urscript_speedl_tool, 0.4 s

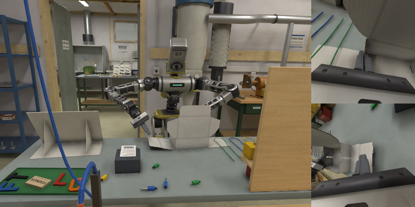R -31 461 1065, 60 70 -39, -80 48 -36, 0. L 329 500 1094, 12 54 -83, -99 -1 -15, 3. Base. Camera 550, 1 25 97, 100 -2 0

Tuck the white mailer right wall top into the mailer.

speedl(in_tool([0.007, 0.093, 0.009, -0.08, 0.23, 0.53]), a=5) # right
rq_move(255) # right
speedl(in_tool([0.000, 0.000, 0.000, 0.00, 0.00, 0.00]), a=5) # left
rq_move(248) # left
set_base([0.000, 0.000, 0.000])
